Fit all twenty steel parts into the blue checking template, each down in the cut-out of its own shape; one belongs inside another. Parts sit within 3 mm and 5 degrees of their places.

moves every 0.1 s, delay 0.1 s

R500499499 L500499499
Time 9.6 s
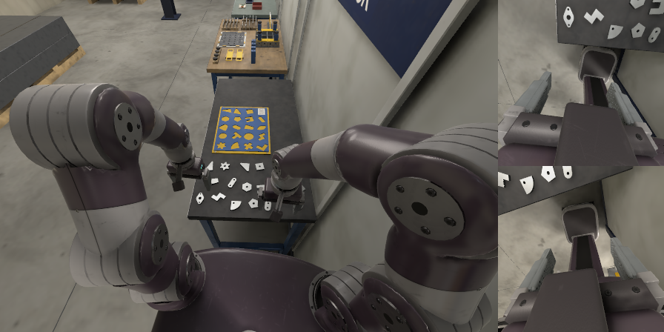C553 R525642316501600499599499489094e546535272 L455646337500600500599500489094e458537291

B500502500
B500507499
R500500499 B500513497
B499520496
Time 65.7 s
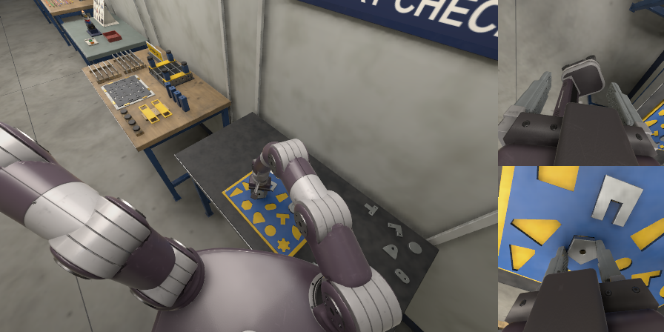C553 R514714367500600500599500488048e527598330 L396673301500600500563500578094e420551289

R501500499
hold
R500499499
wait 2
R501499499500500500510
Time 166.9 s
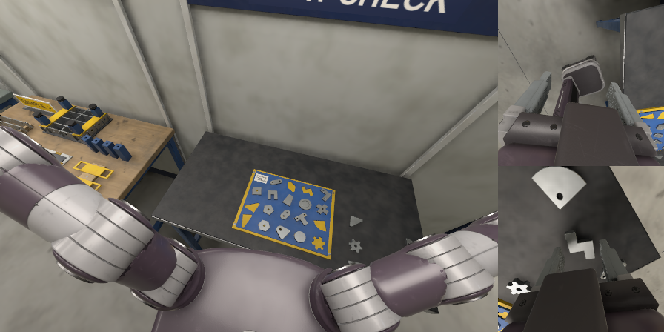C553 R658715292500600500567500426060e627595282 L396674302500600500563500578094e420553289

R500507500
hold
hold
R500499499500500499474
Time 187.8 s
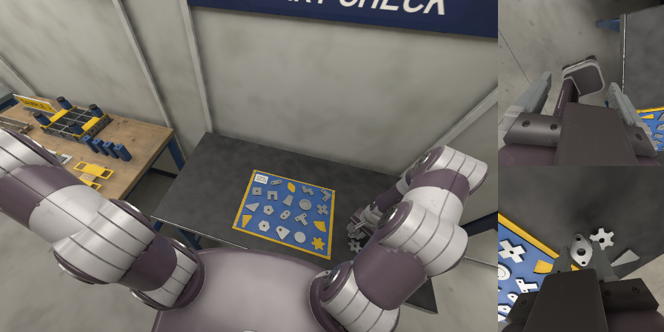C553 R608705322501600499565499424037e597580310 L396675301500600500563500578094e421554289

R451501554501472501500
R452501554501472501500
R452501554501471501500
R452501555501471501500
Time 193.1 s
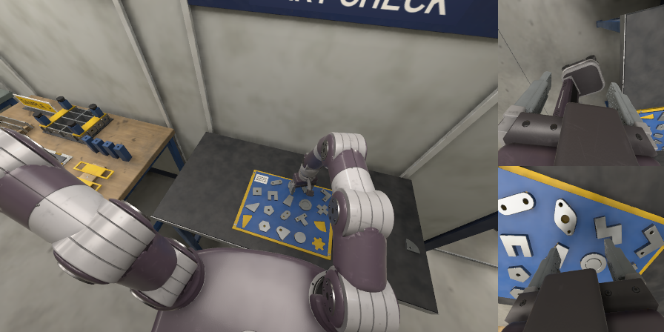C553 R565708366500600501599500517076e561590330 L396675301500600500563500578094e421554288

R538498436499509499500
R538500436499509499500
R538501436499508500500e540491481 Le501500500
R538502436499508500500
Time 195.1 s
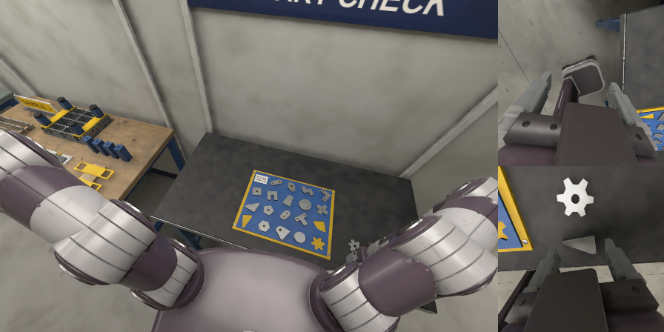C553 R609712291500600500598500482076e612585292 L396675302500600500563500578094e421555289

R499517500
R499513499
R500507499
hold
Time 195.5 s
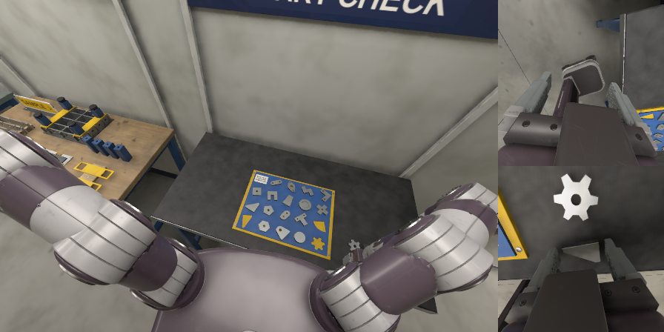C553 R609719291500600500598500481076e613592293 L396675301500600500563500578094e421555288

R500500500
R500499500500500500474
hold
hold
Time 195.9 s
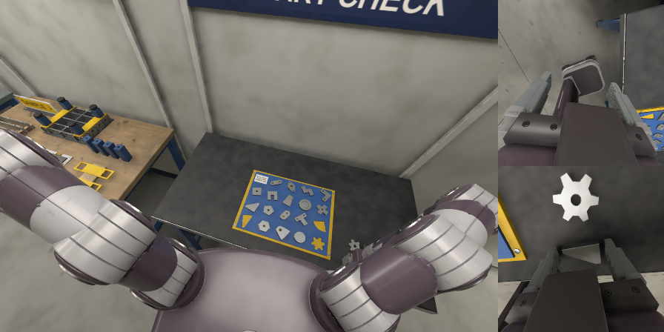C553 R609719291500600500598500481071e613592294 L396675301500600500563500578094e421555289

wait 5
R499500500
hold
hold
hold
R499494499
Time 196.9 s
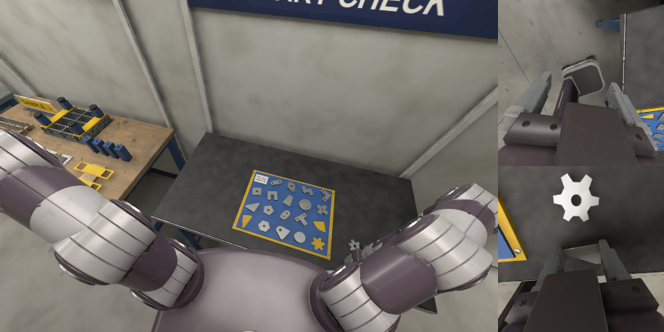C553 R609719291500600500598500481059e613592294 L396675302500600500563500578094e421555289

R499489500
R498482501500499500500
R493478502500497500500
R480478508500491500500
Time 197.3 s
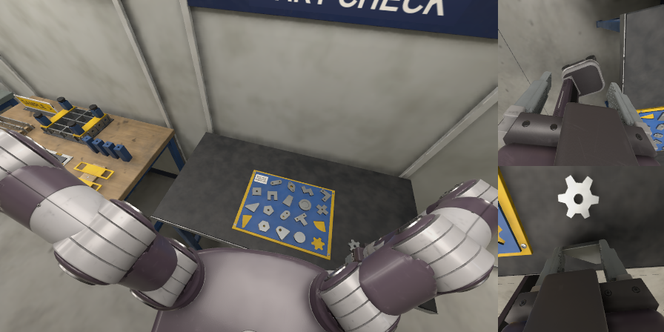C553 R608714291500600500598500482059e612588293 L396675301500600500563500578094e421555289

R465482516500485500500
R453487525500479500500
R445492531500475501500
R443496533500473501500
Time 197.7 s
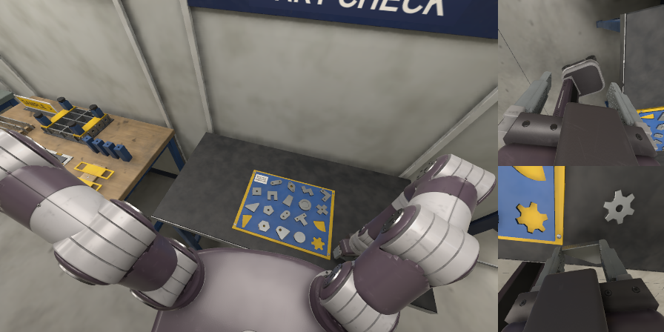C553 R592707299501600500600499506059e600581303 L396675302500600500563500578094e421555289

R443497533500473501500
R440497528501473501500
R438498522501473502500
R436499516500473502500
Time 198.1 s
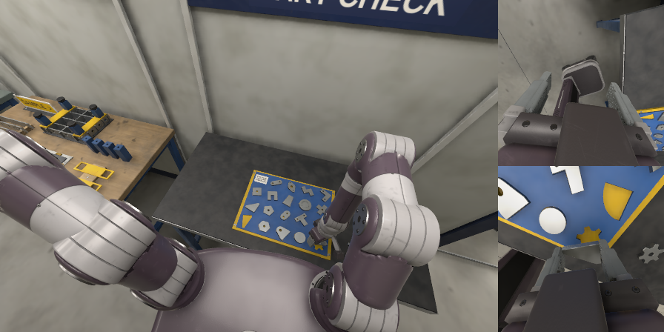C553 R568706311501600500590499544059e572580318 L396675301500600500563500578094e421555288

R435499513500473502500
R435500514500473502500
R437501517500473501500
R438501520500473501500
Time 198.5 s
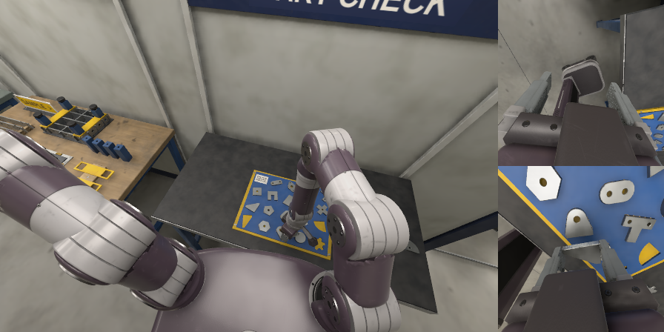C553 R541706318501600499566500575059e543579320 L396675301500600500563500578094e421555288

R439501523501473502500
R440502524501473501500
R441503524500473501500
R443503522500475501500
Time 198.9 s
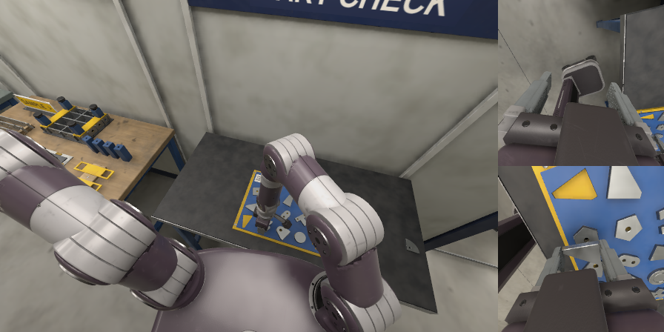C553 R515707327501600500532500595059e523581316 L396675301500600500563500578094e422554288

R448503519500478501500
R464502513501484501500
R481500507501491501500
R493499503
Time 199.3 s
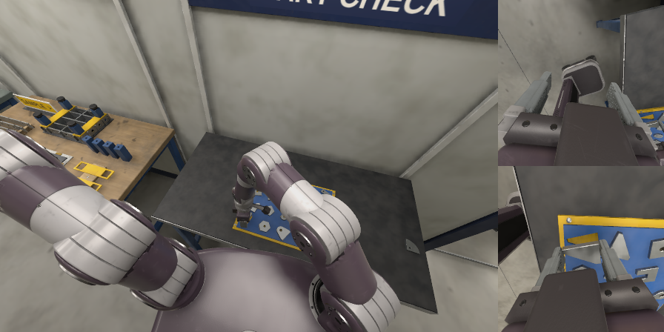C553 R497709334500600500505500600059e512586314 L397675301500600500563500578094e422554288

R498499501
hold
hold
R505505499
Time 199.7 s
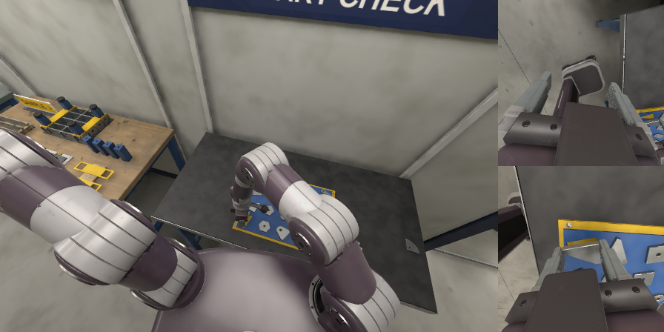C553 R496709334500600500504500600059e511586314 L396675301500600500563500578094e422554288

R509512499
R508515499
R504513499
R502508499
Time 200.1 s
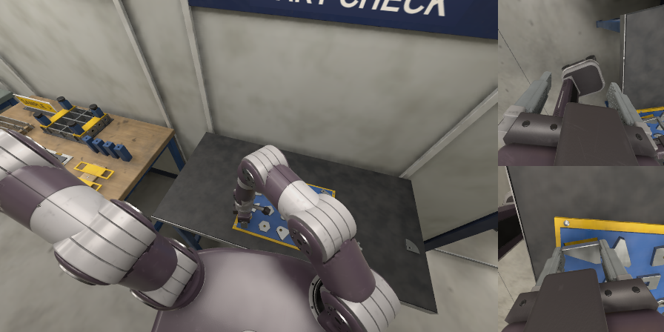C553 R498714334500600500504500600059e512590316 L396675301500600500563500578094e422554288

R501505499
R501503499
R501503499500499500500
R501502499
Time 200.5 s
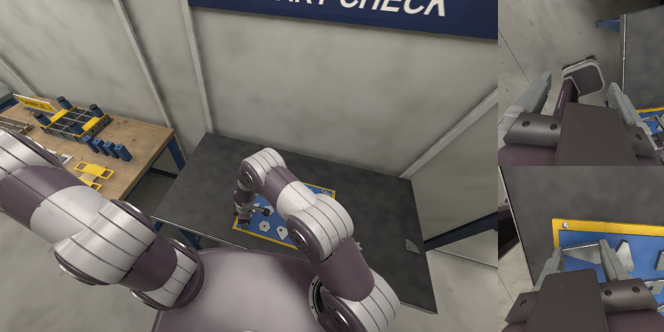C553 R498716334500600500504500600059e511593316 L396675301500600500563500578094e422554288

R501501499
hold
hold
hold
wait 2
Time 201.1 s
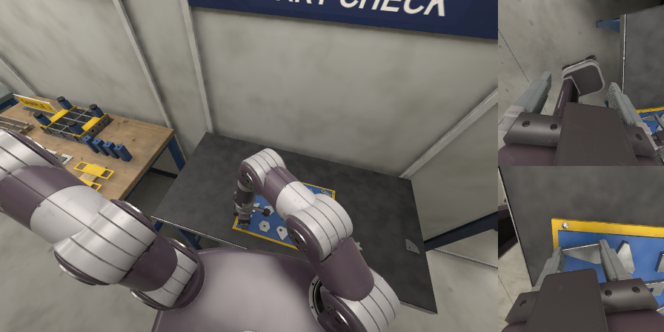C553 R498717334500600500503500600059e511594317 L396675301500600500563500578094e422554288

hold
R501500499500500500510
hold
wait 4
R501495499
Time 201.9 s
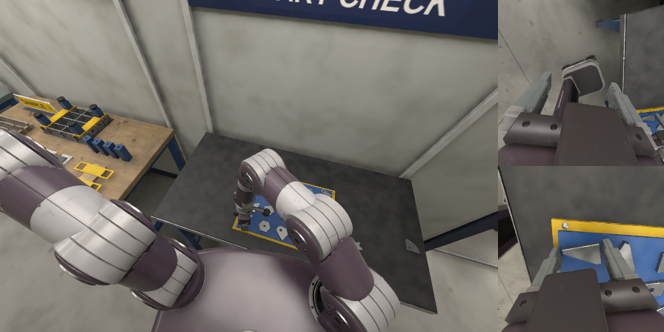C553 R498717334500600500503500600069e511594317 L396675301500600500563500578094e422554288

R502491499
R504486498500501500500
R509483497500502500500
R524483496500504500500
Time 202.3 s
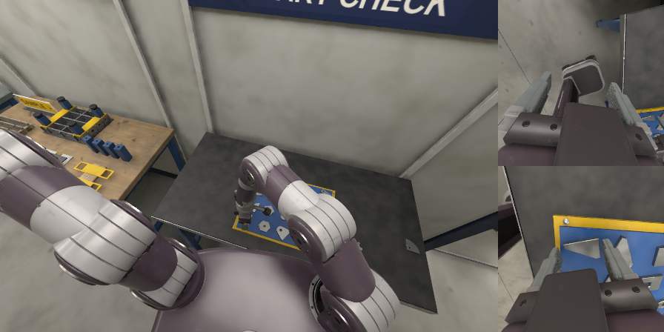C553 R499713334500600500504500600069e512591316 L396675301500600500563500578094e422554288

R542487493500507500495
R558491491500510500500
R567495489500512500500e542489515 Le500500500
R572498488500512499500e548492518 Le501500500
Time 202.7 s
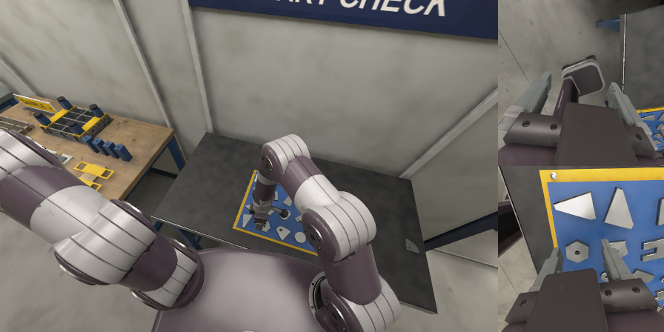C553 R518708332500600500515500599064e522583318 L397675301500600500563500578094e422554288

R572499487500512500500
R572499487500513500500
R572498487500513499500
R572498488500513499500
